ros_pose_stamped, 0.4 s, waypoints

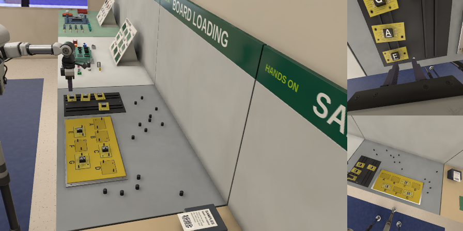R 674 -22 944, -1 0 -100, -67 -75 0, 35. Base. Camera -517 -1285 1729, 78 39 -48, 49 -87 9
pose: {position: {x: 0.6738, y: -0.0225, z: 0.9444}, orientation: {x: -0.934, y: 0.356, z: 0.005, w: 0.001}}
gripper: {position: 0.0348}
base: {forward: 0.0000, left: 0.0000, turn_left: 0.000}

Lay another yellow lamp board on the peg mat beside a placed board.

pose: {position: {x: 0.6954, y: 0.0037, z: 0.9349}, orientation: {x: -0.934, y: 0.356, z: 0.001, w: 0.003}}
